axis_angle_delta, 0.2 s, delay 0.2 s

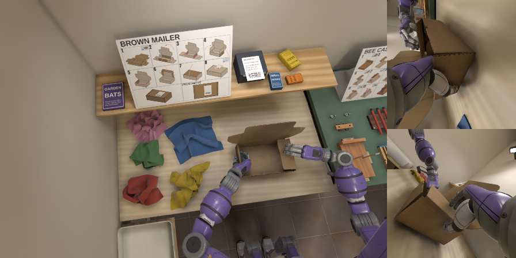R 570 -86 97, 40 58 -71, 7 75 65, 49, tips 15 15 124, 21 79 126, 4 79 125, -13 80 122. L 590 156 29, 75 6 -66, -4 100 5, 5, tips 17 -38 123, 21 -58 125, 4 -58 125, -13 -58 121. Base. Camera 376 407 1216, 32 -3 -95, -13 -99 -1

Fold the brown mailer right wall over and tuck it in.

right position: 0.0 -0.2 -0.6; rotation: -0.99 0.13 0.00 4.0; gripper: 4.3; thumb: 0.0 0.6 0.0; index: 0.0 -0.3 0.0; middle: 0.0 -0.1 0.0; ring: 0.0 -0.6 0.0
left position: 0.0 0.0 -0.2; rotation: 0.48 -0.65 -0.59 0.9; gripper: 0.0; thumb: 0.0 -1.4 -0.5; index: 0.0 0.8 -0.3; middle: 0.0 0.2 -0.1; ring: 0.1 0.1 -0.1
base: 0.0 0.0 0.0
